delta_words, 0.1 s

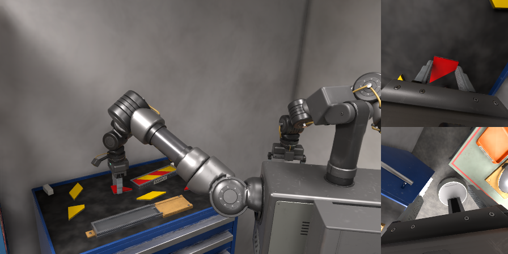R 392 602 1131, 0 100 0, 99 0 -11, 110. L -269 682 1128, -1 100 0, -45 0 89, 55. Base. Camera 1657, 1 35 94, 100 -3 0

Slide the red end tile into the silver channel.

R right 0 L right 1 up 8 near 1 close 3 B500500500
